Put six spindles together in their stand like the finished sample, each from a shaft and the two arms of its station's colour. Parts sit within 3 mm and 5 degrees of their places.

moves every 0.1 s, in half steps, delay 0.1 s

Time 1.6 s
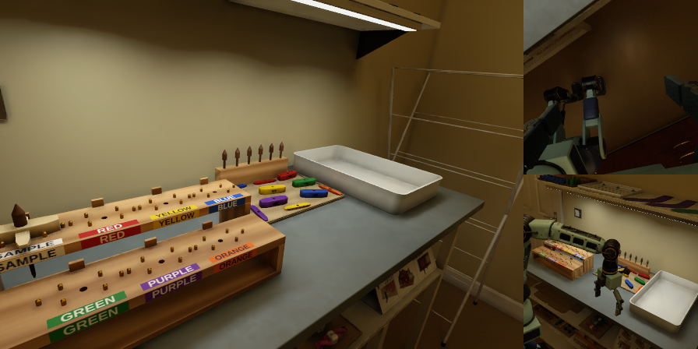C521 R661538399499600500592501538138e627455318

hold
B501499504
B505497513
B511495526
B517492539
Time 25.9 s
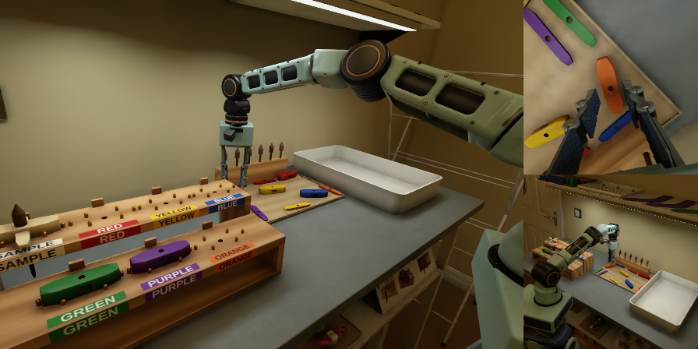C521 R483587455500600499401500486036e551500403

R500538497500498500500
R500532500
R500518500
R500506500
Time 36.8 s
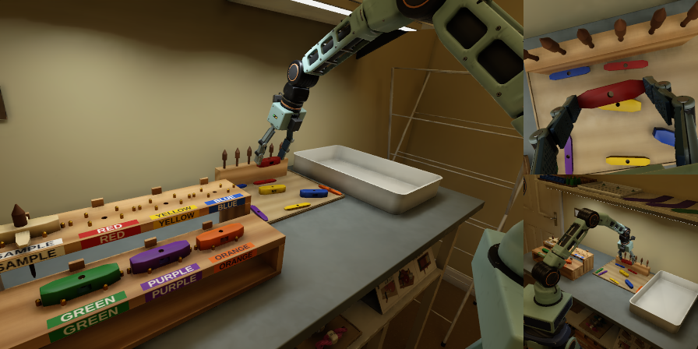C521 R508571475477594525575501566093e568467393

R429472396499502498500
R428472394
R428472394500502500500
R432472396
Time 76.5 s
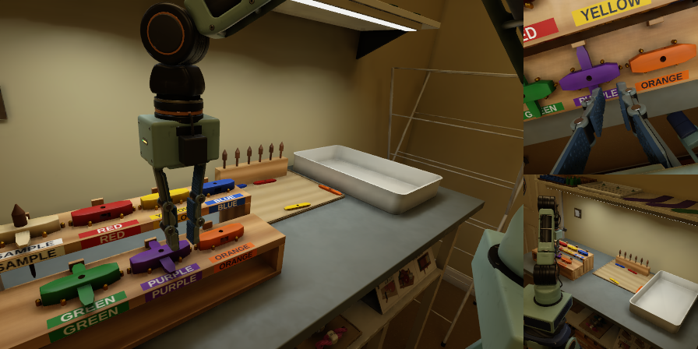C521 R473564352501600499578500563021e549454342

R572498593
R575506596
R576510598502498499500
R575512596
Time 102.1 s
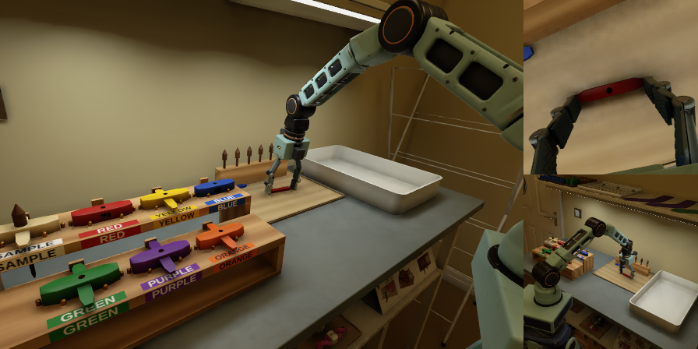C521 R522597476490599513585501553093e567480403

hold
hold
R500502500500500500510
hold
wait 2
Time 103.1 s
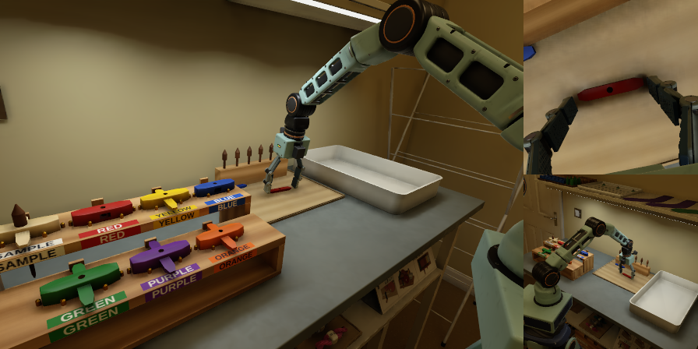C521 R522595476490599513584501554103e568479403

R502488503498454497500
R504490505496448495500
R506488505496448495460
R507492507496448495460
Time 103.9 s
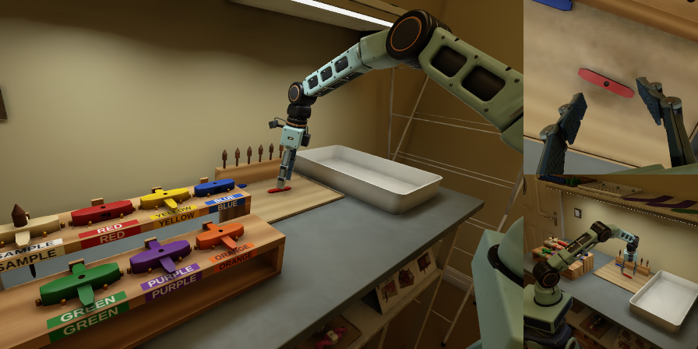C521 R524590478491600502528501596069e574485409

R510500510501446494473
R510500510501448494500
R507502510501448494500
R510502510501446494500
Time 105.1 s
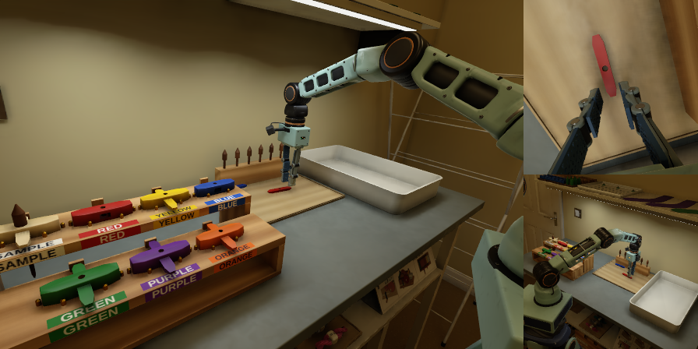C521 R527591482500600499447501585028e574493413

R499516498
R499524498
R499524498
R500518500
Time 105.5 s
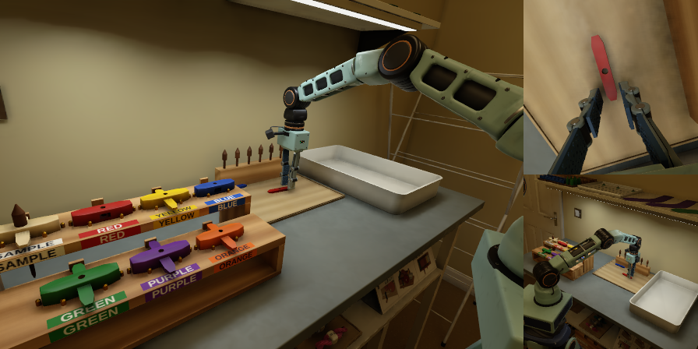C521 R527595482500600499448501585028e574495414

hold
hold
R500500500501500502472
R500500500
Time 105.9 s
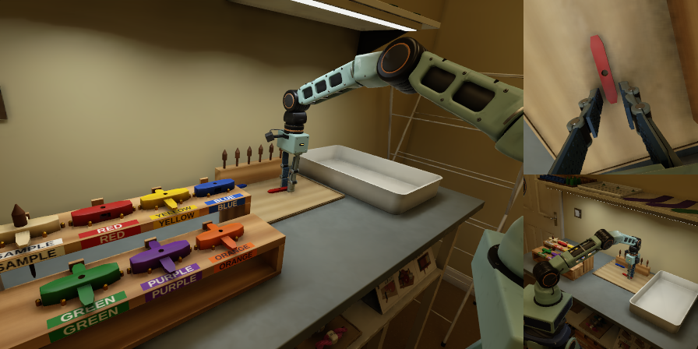C521 R527596482500600499448501585028e574496414

hold
hold
hold
hold
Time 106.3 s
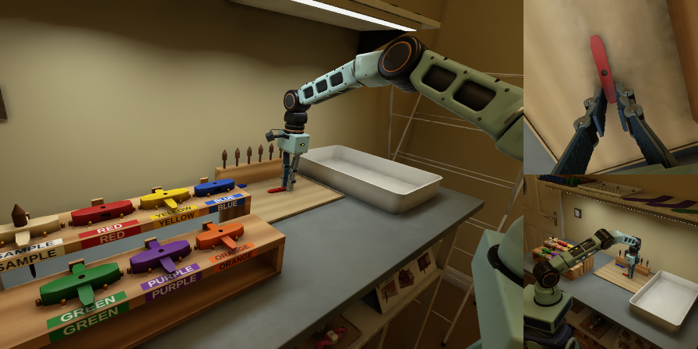C521 R527596482499600499448500585015e574495414

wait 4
R500498500
hold
hold
hold
R500474500
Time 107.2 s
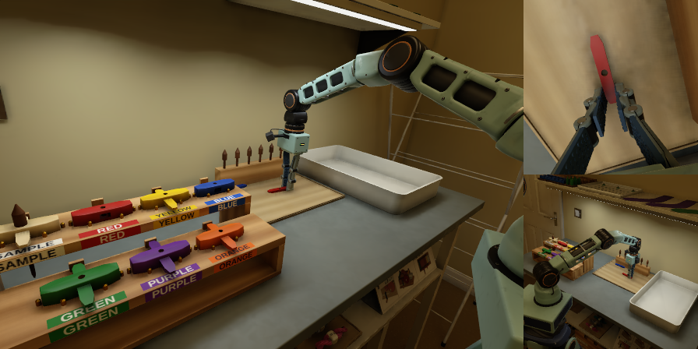C521 R527596482499600499448500585015e574495414

R496444495500502500500
R489416478500510500500e506448481
R478404459499518498500e503436470
R465404439499524498500
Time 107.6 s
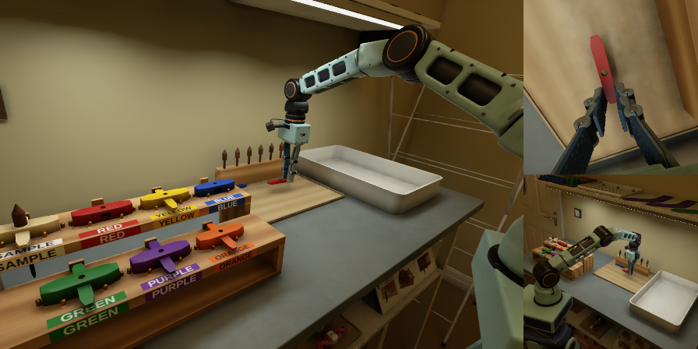C521 R527588481499600500449500586015e575489411

R455420421499528498500
R447438410500530500500
R444450402500530500500
R445462399499528498500
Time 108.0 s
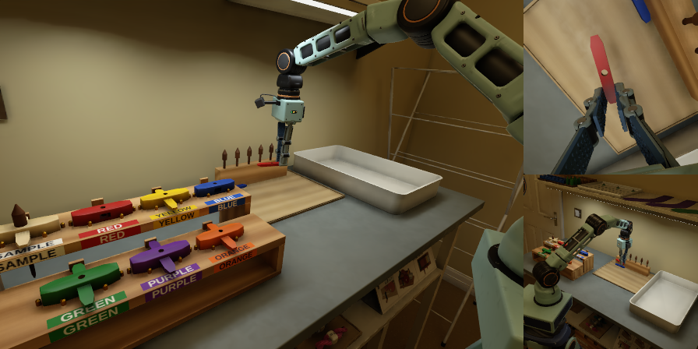C521 R517567464500600500469500595015e573472401

R441468397499530498500
R439476396499530498500
R441480397497528500500
R439482396498528501500
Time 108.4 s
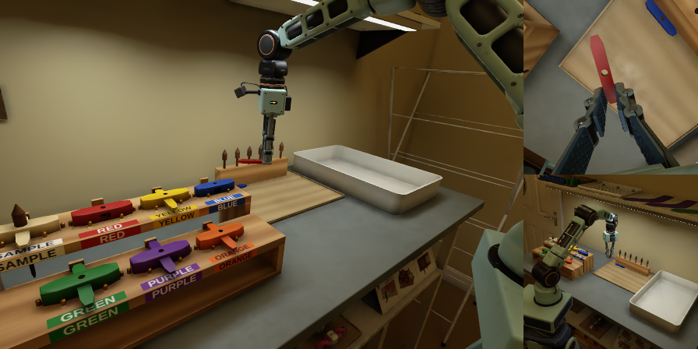C521 R504560442501600501491499600015e568462388

R441484395500530500500
R440484393499530498500
R438482394497530500500
R441484397498530501500
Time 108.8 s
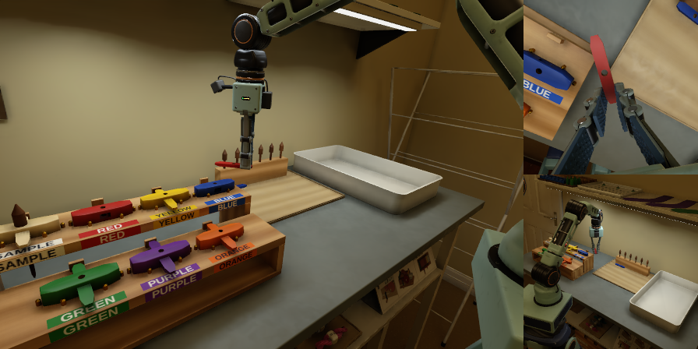C521 R492557421501600500510499599015e562457376

R440482393500530500500
R440482393500528500500
R441484397498528501500
R441486397497530500500
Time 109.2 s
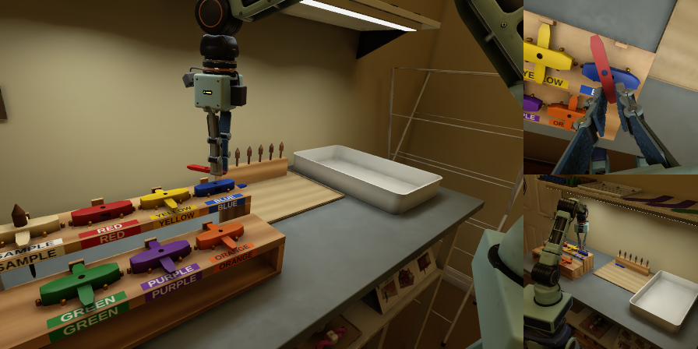C521 R478552395502600500535499594015e556456366

R439488396497530500500
R439492396498528501500
R439496396498528501500
R438506394498530501500
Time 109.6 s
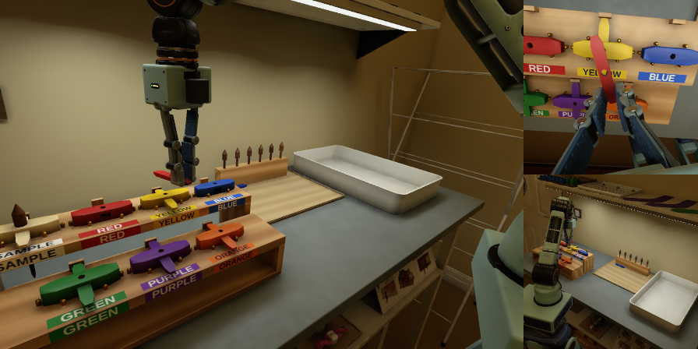C521 R466550375503600499552500585015e547459357

R441520397500530500500
R449536413500526500500e455540468
R462548434498522501500
R477546465498518501500
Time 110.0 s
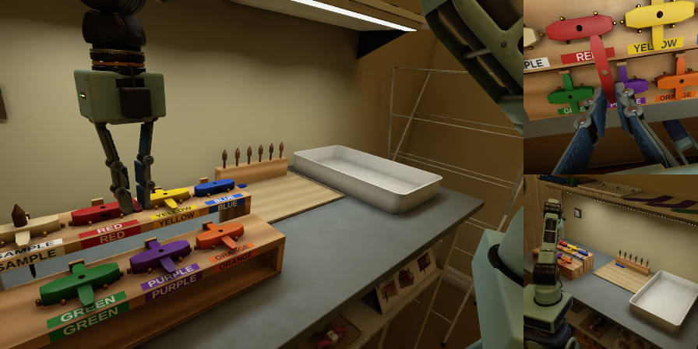C521 R452554350503600498571499570015e537467348

R492538486498512501500
R498522497
hold
hold
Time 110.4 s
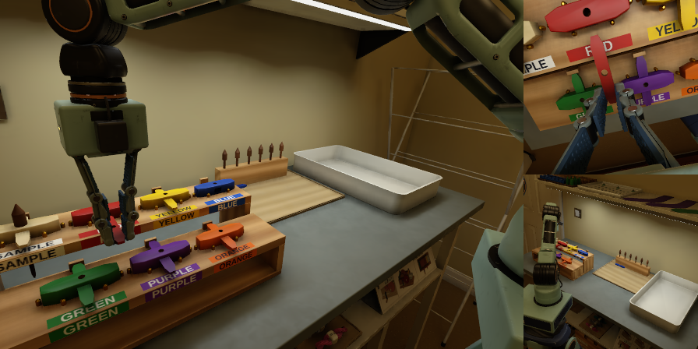C521 R449562345503600497578500563015e533471346

hold
R498504504504500502500
R494508509505500504500
R489506513
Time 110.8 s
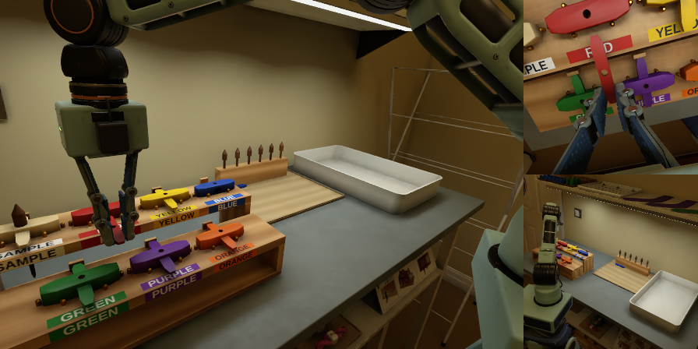C521 R449562345502600498578500563015e533471346

R486502518
R486500518
R486500518
R480500524
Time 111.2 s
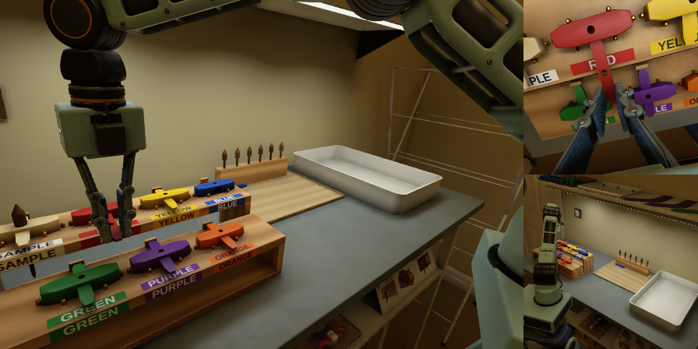C521 R446563349501600499578500563015e532473347

R475500530
R475502533
R477500529
R480500524
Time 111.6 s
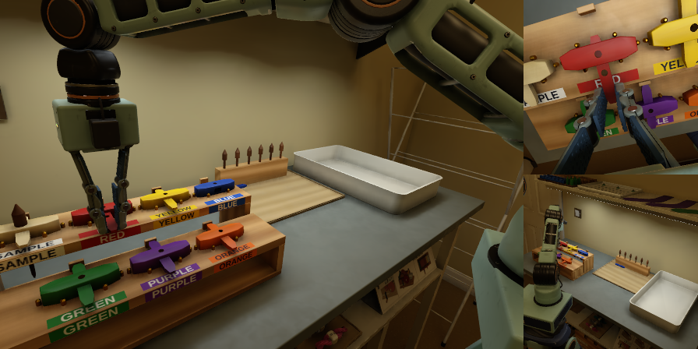C521 R442563354501600499578500563015e528480349

R486500518
hold
hold
R500500500
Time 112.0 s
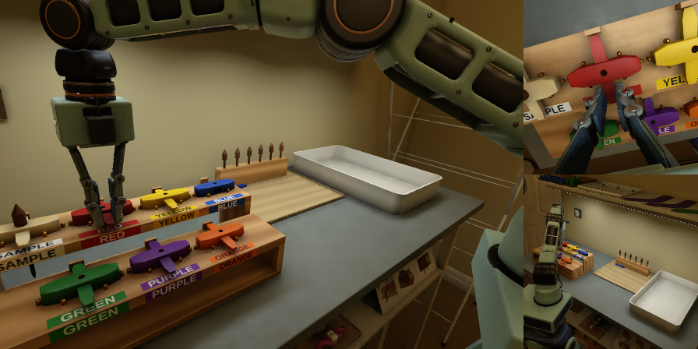C521 R438563359501600499578500563015e525485350

hold
R500500500500500500510
R500500500500500500509
hold
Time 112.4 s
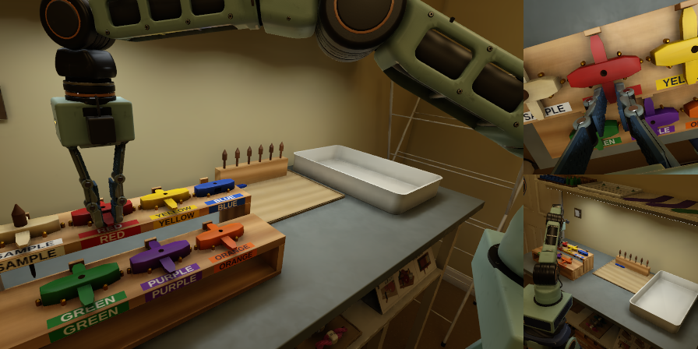C521 R438563359501600499578500563020e525485350

hold
R500498500
R502480506
R506460515500500500540
R520454545501500502540
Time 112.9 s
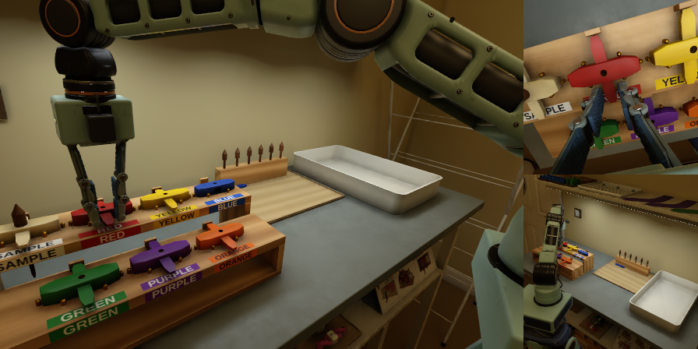C521 R438563359501600499578500563024e525485350

R533464577502500503540
R544480602504502502540
R546496612504502502540
R547506616504500502540
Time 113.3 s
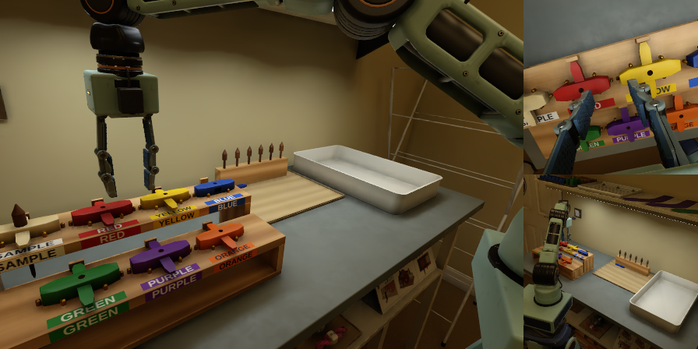C521 R445554374499600501578500563059e532476356

R548510618504500502540
R546514615504500502535
R549520615504500502500
R548520614504502502500
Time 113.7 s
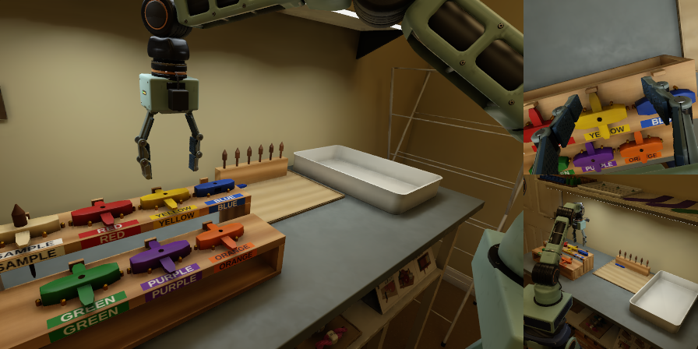C521 R455556400497600504578500563096e539472367

R548520618504502502500
R546520615505500504500
R548522614
R549524615504502502500
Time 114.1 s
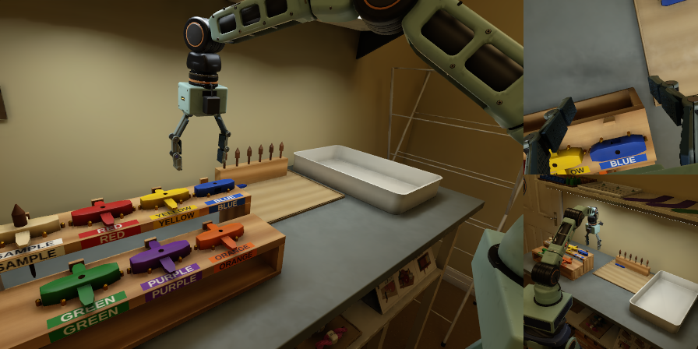C521 R464560422495600506578500562106e544473377

R547530616505502504500
R546536612505500504500
R545544606505500504500
R539558602
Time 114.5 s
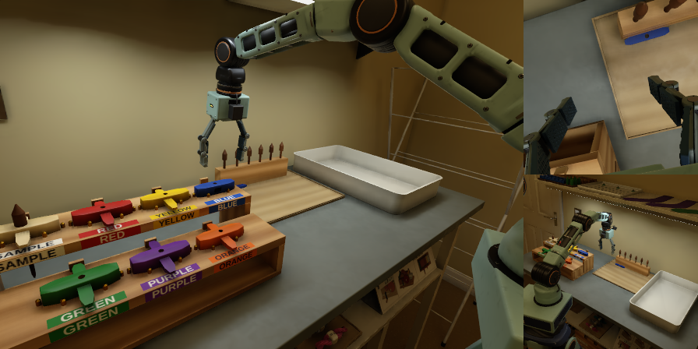C521 R475566448493599508579501562106e548481389

R538570596504502502500
R528578573505502504500
R517572544505500504500
R509560523
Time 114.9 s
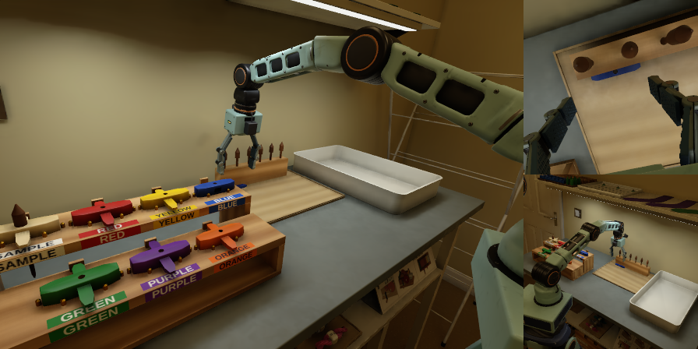C521 R484582470490599511579501561106e550495400

R501544509
R500520503
R500504500
hold
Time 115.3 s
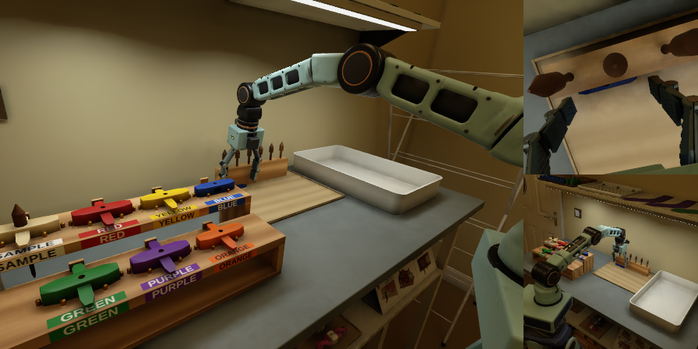C521 R485592474490599512579501561106e550500402

hold
R494510499
R490522500503498500500
R492530499
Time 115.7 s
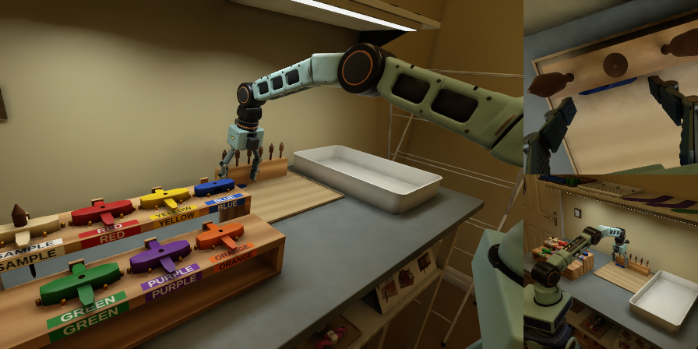C521 R485592474490599512579501561106e550501402

R497526500
R498514501
R498504501
hold
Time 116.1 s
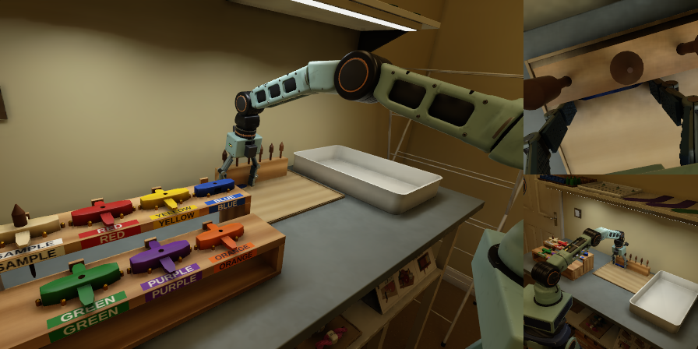C521 R484597474489599513579500562106e549503402

R500500500500500500460
R500500500500500500460
R500500500500500500460
R500500500500500500460
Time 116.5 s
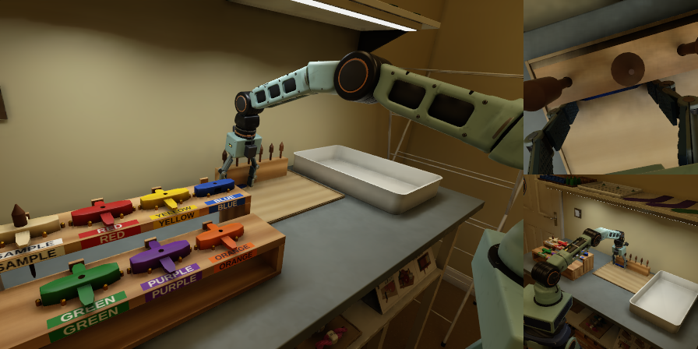C521 R484597473489599513579500562095e549503402

R501500502500500500490
R500500500500500500490
R500500500500500500490
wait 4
R513496483e514466502
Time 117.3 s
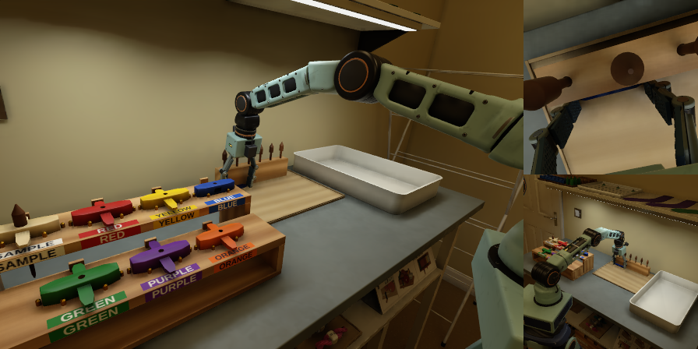C521 R484597474489599513579500562093e549503402

R525494467
R538492453
R542496450
R537504456
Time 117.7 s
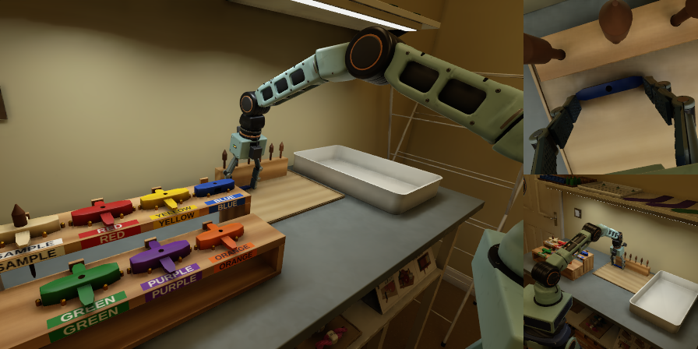C521 R489596467489598514578500562093e553491400

R528508467
R516506481
hold
hold
